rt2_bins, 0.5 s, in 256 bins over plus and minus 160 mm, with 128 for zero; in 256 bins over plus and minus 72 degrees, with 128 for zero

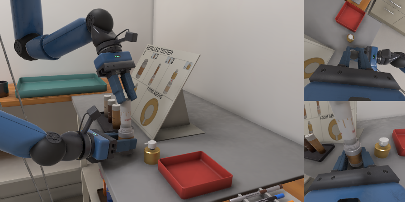R 446 59 34, 55 80 -23, 82 -57 0, 42. L 448 57 163, 43 -31 -85, -59 -81 0, 26. Base. Camera 643 -581 351, -18 94 -29, 98 20 2

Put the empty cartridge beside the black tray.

0 128 128 128 128 128 128 167 125 153 147 128 128 136 255 128 128 128
